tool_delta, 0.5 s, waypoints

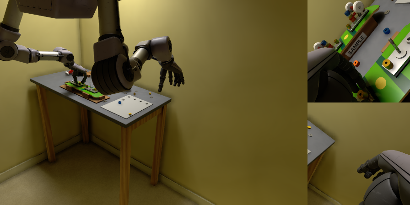R 91 342 916, 0 100 0, 57 0 82, 96, tips 15 -12 123, 26 105 124, 5 106 125, -16 106 122, -40 102 103. L -442 503 1294, -9 99 10, -74 0 -67, 21, tips 16 -28 123, 22 -63 125, 5 -65 127, -11 -40 66, -27 -38 59. Base. Camera 1348, 4 43 90, 100 -8 0

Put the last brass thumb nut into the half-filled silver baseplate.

L501489463500501505502t500501500i500498500m500498499r500500499l500500499
